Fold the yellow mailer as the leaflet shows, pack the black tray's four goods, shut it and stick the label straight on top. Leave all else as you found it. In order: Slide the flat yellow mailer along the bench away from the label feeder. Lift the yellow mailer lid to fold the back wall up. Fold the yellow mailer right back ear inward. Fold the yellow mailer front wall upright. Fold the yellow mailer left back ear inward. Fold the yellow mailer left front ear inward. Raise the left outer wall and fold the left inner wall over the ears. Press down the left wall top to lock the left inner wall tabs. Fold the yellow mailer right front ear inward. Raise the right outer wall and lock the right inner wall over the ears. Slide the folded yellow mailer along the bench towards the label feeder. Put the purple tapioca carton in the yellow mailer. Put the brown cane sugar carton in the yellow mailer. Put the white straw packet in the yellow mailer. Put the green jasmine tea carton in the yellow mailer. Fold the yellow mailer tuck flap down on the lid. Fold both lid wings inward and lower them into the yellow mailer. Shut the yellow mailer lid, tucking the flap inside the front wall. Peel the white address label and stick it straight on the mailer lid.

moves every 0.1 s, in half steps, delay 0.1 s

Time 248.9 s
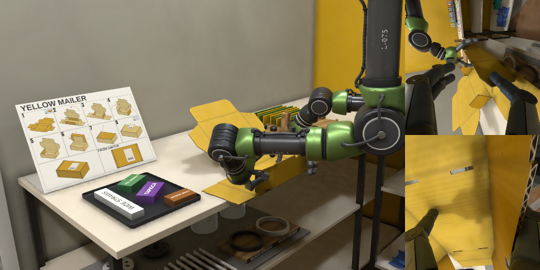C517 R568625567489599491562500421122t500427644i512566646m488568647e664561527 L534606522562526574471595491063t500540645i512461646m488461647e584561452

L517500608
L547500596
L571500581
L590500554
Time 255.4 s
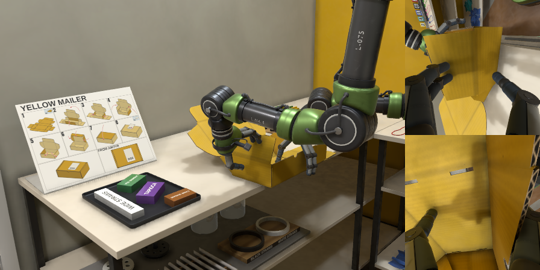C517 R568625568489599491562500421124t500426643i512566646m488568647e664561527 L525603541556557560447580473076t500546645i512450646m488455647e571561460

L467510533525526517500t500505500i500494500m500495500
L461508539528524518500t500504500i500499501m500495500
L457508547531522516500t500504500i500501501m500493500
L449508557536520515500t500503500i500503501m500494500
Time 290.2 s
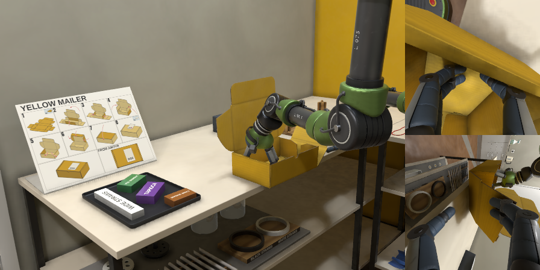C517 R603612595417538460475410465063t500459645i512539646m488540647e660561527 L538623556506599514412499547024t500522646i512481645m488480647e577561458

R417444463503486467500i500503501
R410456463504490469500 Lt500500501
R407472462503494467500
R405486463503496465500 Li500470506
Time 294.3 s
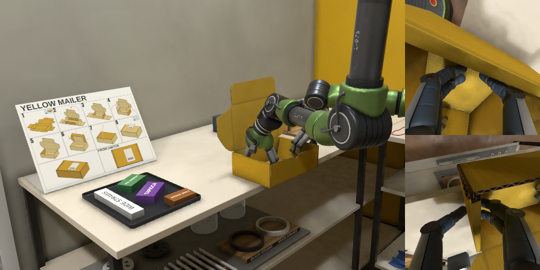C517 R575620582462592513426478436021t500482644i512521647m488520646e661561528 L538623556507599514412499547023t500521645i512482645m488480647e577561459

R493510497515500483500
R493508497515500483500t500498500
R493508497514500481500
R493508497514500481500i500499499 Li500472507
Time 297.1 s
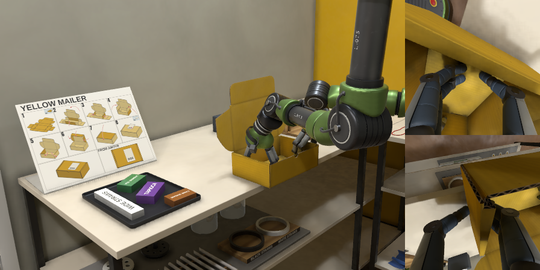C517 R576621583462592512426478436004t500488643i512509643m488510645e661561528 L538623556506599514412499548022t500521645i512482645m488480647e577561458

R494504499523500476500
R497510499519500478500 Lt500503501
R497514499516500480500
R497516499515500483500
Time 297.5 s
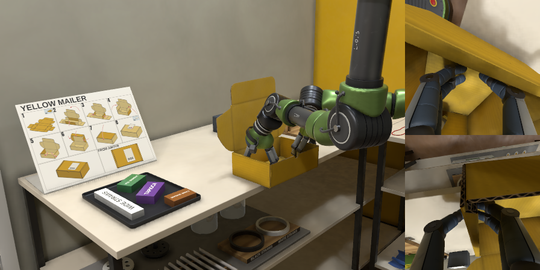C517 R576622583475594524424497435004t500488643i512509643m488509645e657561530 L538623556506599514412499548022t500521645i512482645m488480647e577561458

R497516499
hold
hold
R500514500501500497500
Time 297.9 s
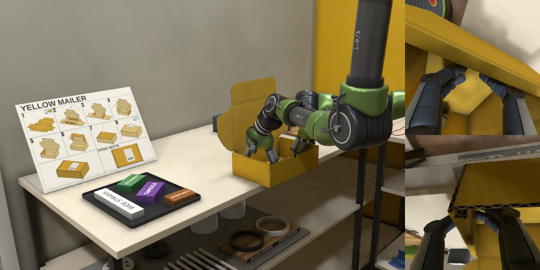C517 R576622583481594530424506435003t500489643i512510643m488509644e654561530 L538623556506599514412499548023t500521645i512482645m488480647e577561459

hold
hold
L500516496499502498500t500504501i500470506m500498500
L493496497499504498500t500503501i500471506m500499500
L493466497
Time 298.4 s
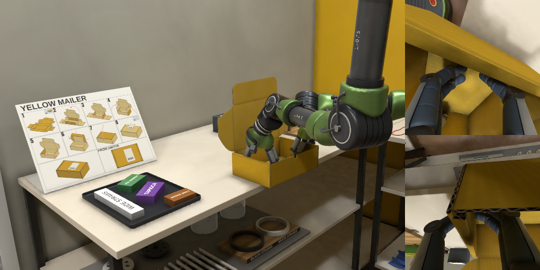C517 R576622583482593531424507435003t500489643i512510643m488509644e654561531 L538623556506599514412499548023t500521645i512482645m488480647e577561459

L495436496t500501500m500501500
Ri500489496 L497406495t500498500i500484502
R500512500 L494386494502500499500t500498499i500514498
R500510500 L477386479t500498499i500523496
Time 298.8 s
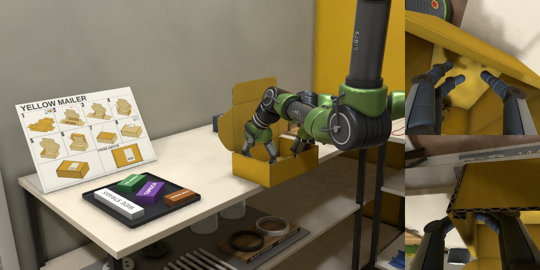C517 R576622583482593531424507435003t500489643i512510643m488509644e655561530 L537616555507599513413500549039t500523646i512455651m488480647e577561458

R499506503 L456400464t500513500i500507496m500485500
R488506515 L427438457495496503500t500520500i500491497m500479500
R475506531 L404476455488492508500t500518500
R459506548499502498500 L390506454483486511500
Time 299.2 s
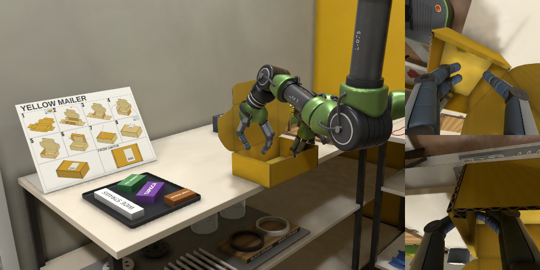C517 R575622583482594530425506435003t500489643i512510643m488509644e654561531 L532601551507599513413500549046t500532646i512467648m488470647e577561458

R449506561 L386518452480484513500
R439506572 L385522448480484513500
R435506580 L387522442478484514500
R432506582502502499500 L389520438477484512500
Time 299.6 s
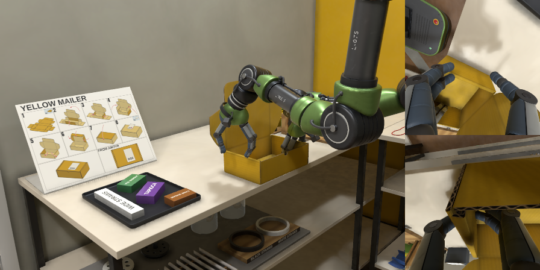C517 R569622590482594530424506435003t500489643i512510643m488509644e645560534 L516601545502600506410499543065t500541646i512459647m488460647e574561462

R430506583 L391518434477484512500
R432506582502504499500 L392516429478484510500
R435506577 L396516424478486510500
R444506569 L400514419477486508500
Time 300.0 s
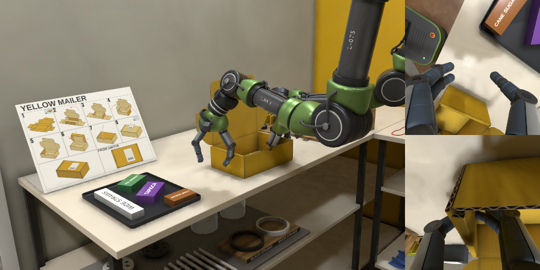C517 R557622604483594531424507436003t500489643i512510643m488509644e631556541 L497605534496600493406498535065t500542646i512459647m488460647e569560465

R454506558t500515493i500491497m500489496 L404512414477486508500
R471506540t500505498i500497499m500496499 L409510411475486506500
Rt500499500i500501500m500501500 L412508407475486506500
R497506509t500498500i500502500m500502500 L415508405476486503500
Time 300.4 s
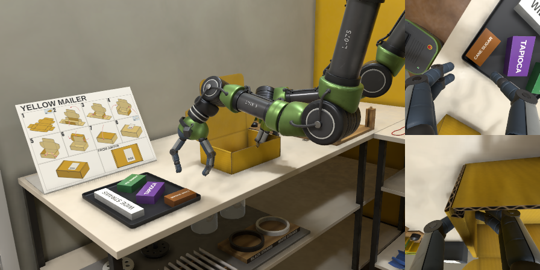C517 R550622613483594531423507437004t500489643i512510643m488509644e620550548 L483607523493598482404499529065t500542646i512459647m488460647e564559468

R501498502t500498500i500503500m500502500 L421506406477486505500
R500462500 L445504429483490504500
R504420500i500501500 L469500456489494502500
R519380504499500503500i500499500
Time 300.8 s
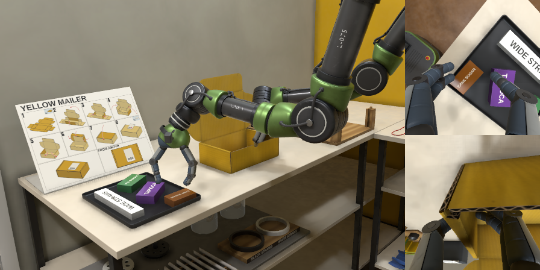C517 R548622615483594531423507437010t500485643i512513643m488512644e619550549 L469608507493595468402500521065t500542646i512459647m488460647e559558469

R543364511498500504500t500497500i500503501m500505500
R586384523498498508500t500495501i500506502m500507501
R627410530498496511500t500494502i500507503m500508502
R658434527500494512500t500495502i500506502
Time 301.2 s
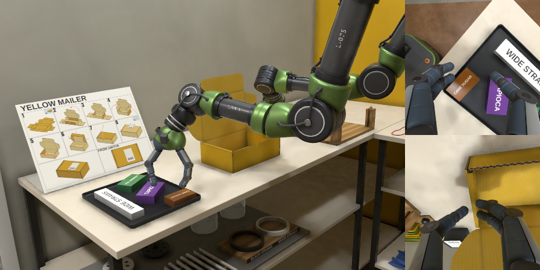C517 R552603616481594530423505436015t500483643i512515644m488515645e626553547 L467608505494594466402500520065t500542646i512459647m488460647e558558469

R672438520502494511500t500496501i500504501m500504501
R675436506505494511500
R664434497505494508500
R622448493506496506500
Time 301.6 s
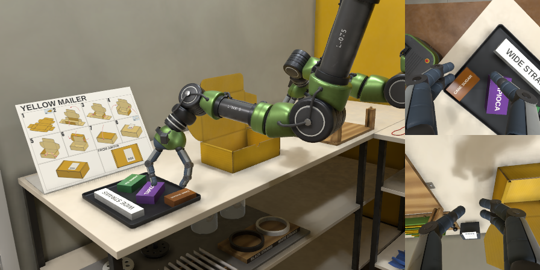C517 R573595620475592529425501434025t500478645i512521646m488521646e645559540 L467608505493594466402500520065t500542646i512459647m488460647e558558469

Ri500501500
L500500500
hold
hold
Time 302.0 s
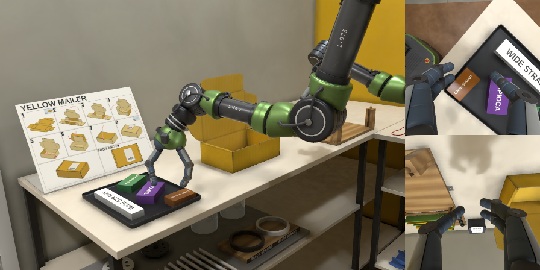C517 R591587619471591531426500432027t500477645i512522646m488522646e655561534 L468608505493594466402500520065t500542646i512459647m488460647e558558469

hold
hold
hold
R505498497 L503498498
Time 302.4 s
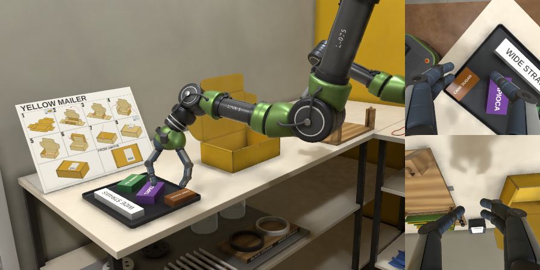C517 R591587619472591531426500433027t500477645i512522646m488522646e655561534 L467608505493594466402500520065t500542646i512459647m488460647e558558469

R507500496 L505496497
hold
hold
R503498498
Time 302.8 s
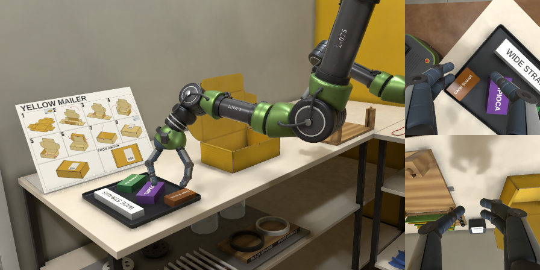C517 R592587619472591531426500433027t500477645i512522646m488522646e655561533 L468608505493594466402500520065t500542646i512459647m488460647e558558469

hold
hold
hold
B503500500
B513500499
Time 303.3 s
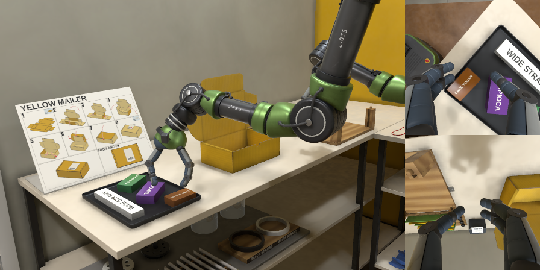C517 R592587619472591531426500433027t500477645i512522646m488522646e655561533 L468608505493594466402500520065t500542646i512459647m488460647e559558469

B526500499
B538499498
B543499498
B541499498
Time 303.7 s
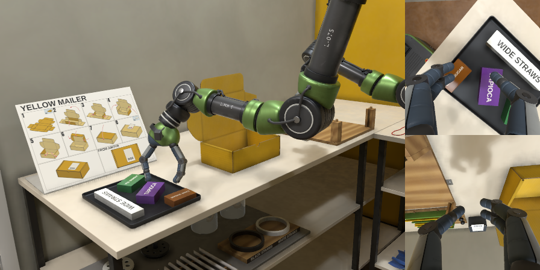C517 R587586625472590532426500433027t500477645i512522646m488522646e649561540 L463607511493594467402500520065t500542646i512459647m488460647e552558476

B530500499
B515500499
hold
hold
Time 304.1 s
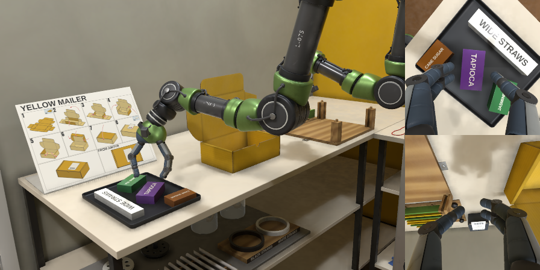C517 R577588637473591531426500433027t500477645i512522646m488522646e641561549 L452609524494594466402501521065t500542646i512459647m488460647e544558486

hold
hold
hold
hold
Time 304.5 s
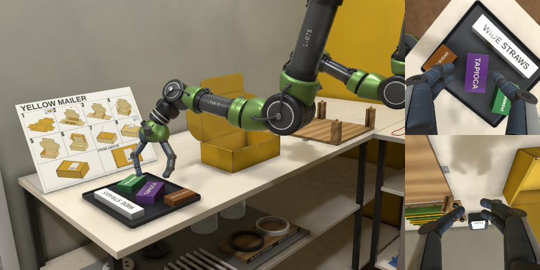C517 R579587635472591532426500433027t500477645i512522646m488522646e642561549 L454608521493594467402500521065t500542646i512459647m488460647e544558485

hold
hold
L506496494
hold
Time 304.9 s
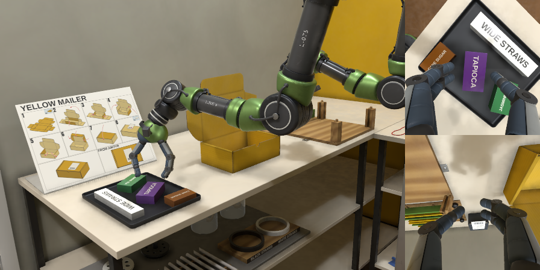C517 R579587635472591532426500433027t500477645i512522646m488522646e641561549 L454608522493594466402500521065t500542646i512459647m488460647e544558486

hold
hold
hold
L495536503
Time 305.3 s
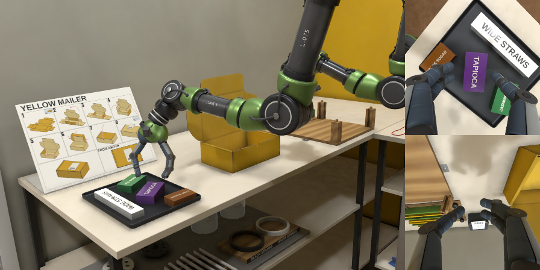C517 R579587636472591532426500433027t500477645i512522646m488522646e641561549 L454608522493594466402500521065t500542646i512459647m488460647e544558485

L491568508
L489584509
L493572507
L498546504
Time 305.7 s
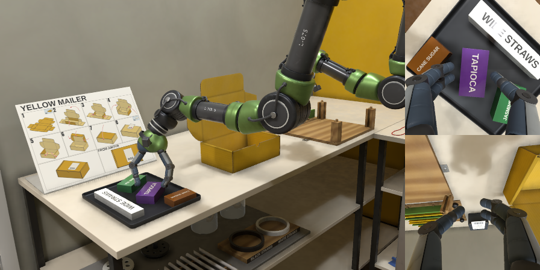C517 R579587635472591532426500433027t500477645i512522646m488522646e641561549 L452617523493594466402501521065t500542646i512459647m488460647e543558487

hold
hold
Lt500496500i500504500m500504500
L502500499t500489500i500512500m500511500
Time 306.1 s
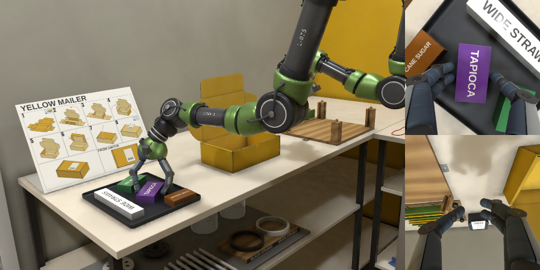C517 R579587635472591532426500433027t500477645i512522646m488522646e641561549 L452622524493594466402500521065t500542646i512459647m488460647e542557487

Lt500497500i500503500m500503500
Lt500498500i500502500m500502500
Lt500498500i500502500m500502500
Lt500493499i500506499m500506499
Lt500490498i500508499m500508499
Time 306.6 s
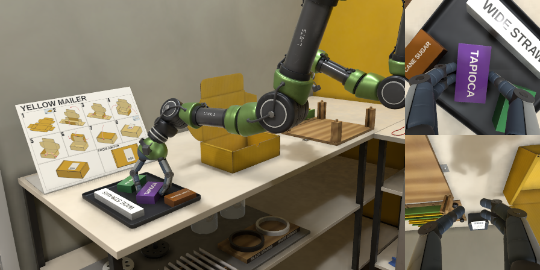C517 R579587635472591532426500433027t500477645i512522646m488522646e641561549 L452622524493594466402500521053t500535646i512465647m488465647e542557487

Lt500489497i500509498m500509498
hold
Lt500490498
Lm500509499
hold
L502496499
L502484499
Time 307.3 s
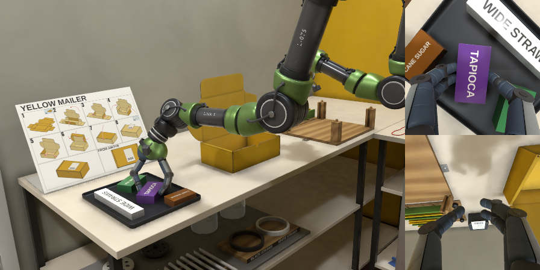C517 R579587635472591532426500433027t500477645i512522646m488522646e641561549 L452622524493594466402500521050t500533645i512467646m488467646e542557487

L502466499
L502442499
L502426499
L502436499
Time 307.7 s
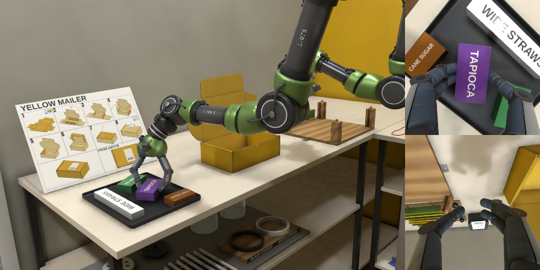C517 R579587635472591532426500433027t500477645i512522646m488522646e641561549 L452618524493594467402500521050t500533645i512467646m488467647e542558487

hold
hold
hold
hold
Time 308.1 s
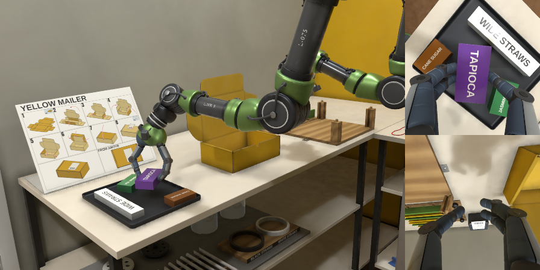C517 R579587635472591532426500433027t500477645i512522646m488522646e641561549 L452611523493594467402500521050t500533645i512467646m488467647e543558487

hold
hold
L534500523519482500500
L565504549539462498500
L592504569557444497500
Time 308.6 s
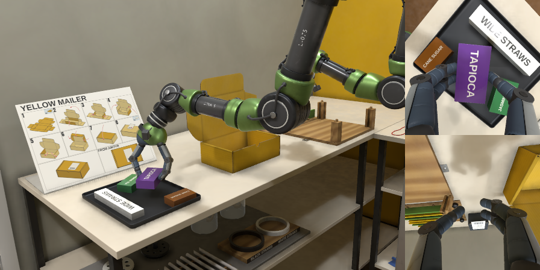C517 R579587635472591532426500433027t500477645i512522646m488522646e641561549 L454611525494595470401500517050t500533645i512467646m488467647e543558487

L600498578563436495500
L600492581565434494500
L594486580564432492500
L589480579563432491500
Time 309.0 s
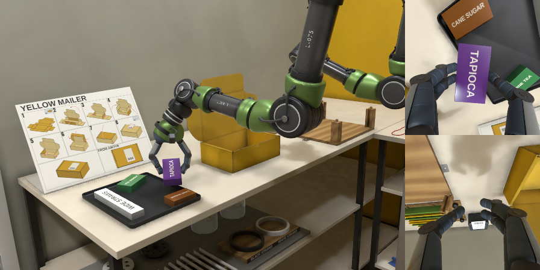C517 R579587635472591532426500433027t500477645i512522646m488522646e641561549 L469611538501600502401501485050t500533645i512467646m488467647e550560483

L584474575562430489500
L579468571562430486500
L574464567561428484500
L567460564560428483500
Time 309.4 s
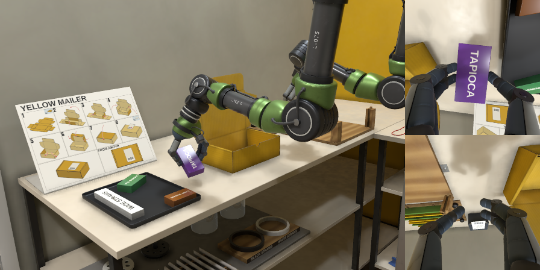C517 R579587635472591532426500433027t500477645i512522646m488522646e641561549 L481607550500594534414517453050t500533645i512467646m488467647e556561478

L562458560558428479500
L555456555557428478500
L550456551555428474500
L545458547554428473500
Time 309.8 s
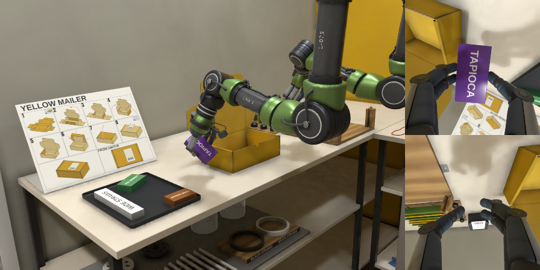C517 R579587635472591532426500433027t500477645i512522646m488522646e641561549 L491601560490580560439543433050t500533645i512467646m488467647e561561474

L541458545552426469500
L536462541549426469500
L534466538547426465500
L529470534544426462500
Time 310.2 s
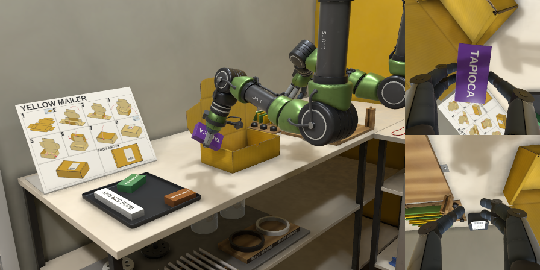C517 R579587635472591532426500433027t500477645i512522646m488522646e641561549 L496594568475564573475568431050t500533645i512467646m488467647e564561470

L525476531542428459500
L523484528540428455500
L520490528537428455500
L519496526535426451500
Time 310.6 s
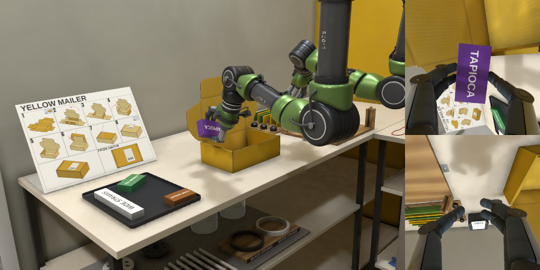C517 R579587635472591532426500433027t500477645i512522646m488522646e641561549 L500591573459555573516583446050t500533645i512467646m488467647e565561469

L519500526531426449500
L519506526528428447500
L519512526525428446500
L519516526523430443500
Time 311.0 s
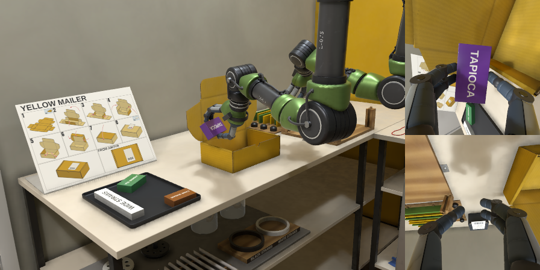C517 R579587635472591532426500433027t500477645i512522646m488522646e641561549 L502591577447556563554580474050t500533645i512467646m488467647e563561471

L519520526520430442500
L520520528518430439500
L521522529515430438500
L523522533514432436500
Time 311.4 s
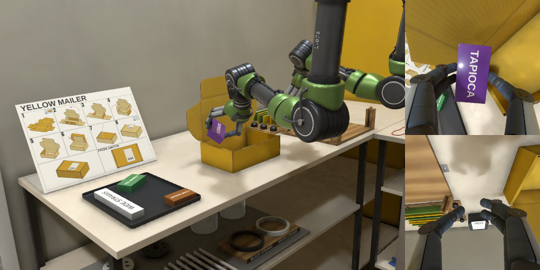C517 R579587635472591532426500433027t500477645i512522646m488522646e641561549 L505595581444567549579560507050t500533645i512467646m488467647e561561476

L526522533510434434500
L530518535509436432500
L533516536506436432500
L534520538504438433500
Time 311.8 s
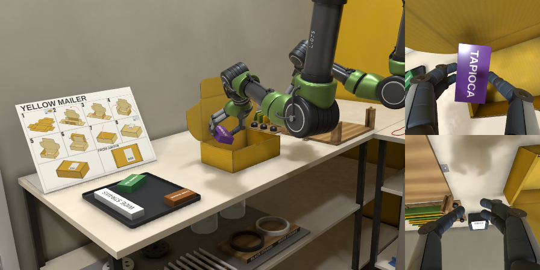C517 R579587635472591532426500433027t500477645i512522646m488522646e641561549 L508598586453581537587534536050t500533645i512467646m488467647e558560483

L534532538504442436500
L527572528502458451500
L517612515
L508620505
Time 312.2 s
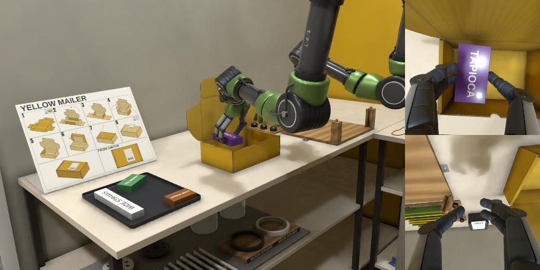C517 R579587636472591532426500433027t500477645i512522646m488522646e641561549 L514606592475593526577503564050t500533645i512467646m488467647e554559489

L503604498t500493499i500506499m500507498
L502566496t500498500i500502500m500502500
L501534497502500499500t500501500i500499500m500499500
Lt500502500i500498500m500498500
